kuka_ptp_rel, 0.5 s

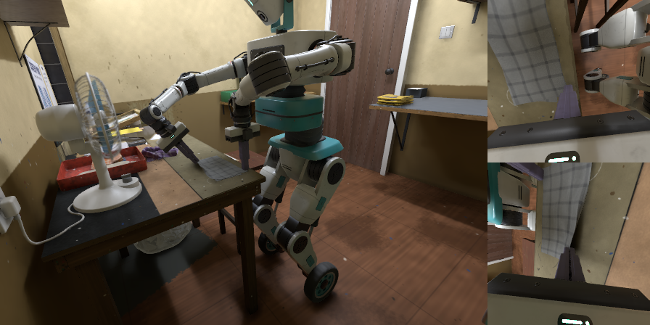R joints 77 24 -97 67 106 -98 -48, 414 -167 776, -54 0 -84, 84 1 -54, 2. L joints 86 13 -111 120 76 -74 21, 272 17 768, 0 1 -100, -100 -1 0, 0. Torso joints 321. Base. Camera 707 748 1134, -47 -80 -38, -85 53 -6

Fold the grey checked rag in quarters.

R: PTP_REL {A1 -0.01, A2 -0.07, A3 0.00, A4 -0.15, A5 0.01, A6 -0.04, A7 -0.08}
R: GRIP(3.0)
L: PTP_REL {A1 -0.35, A2 0.21, A3 -0.48, A4 -0.56, A5 -0.47, A6 0.43, A7 -1.04}
L: GRIP(3.4)
